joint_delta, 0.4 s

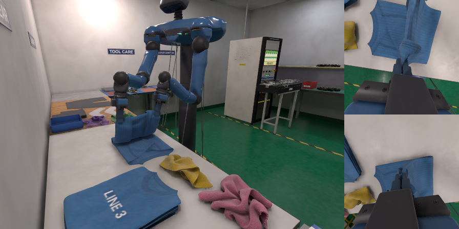R joints -27 48 54 -6 -96 46, 657 46 973, 13 -5 -99, -34 -94 0, 8. L joints -13 0 128 2 -111 -6, 444 122 972, 28 -10 -96, -34 -94 0, 7. Torso joints 717. Base. Camera 1204 811 1278, -77 -57 -29, -60 80 -1

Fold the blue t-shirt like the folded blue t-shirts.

R500499503500499500500 L500500501500500501497 B500501500
